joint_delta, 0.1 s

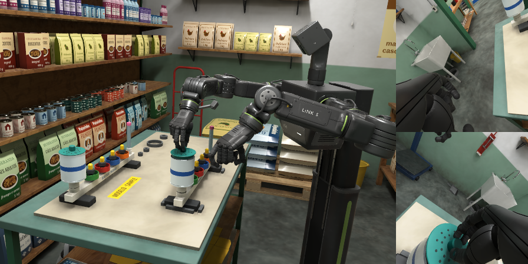R joints 97 -3 -88 55 90 -58 9, 600 158 241, 0 0 -100, 62 78 0, 13, tips 12 26 105, 20 52 105, 5 51 106, -9 36 47, -18 35 43. L joints 102 77 -87 103 73 -74 39, 531 406 264, 0 -1 -100, -98 -20 1, 28, tips 13 -11 90, 13 -68 92, 5 -37 62, -9 -34 55, -18 -33 50. Torso joints 751. Base. Camera 810 1207 598, -23 -93 -28, -97 22 5

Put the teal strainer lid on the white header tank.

R500507498511495504505487t501510497i499494498m500496499r500499500l500499501 L500500500500500500500501t499500500i500500500m500500500r500500500l500500499 B500500500
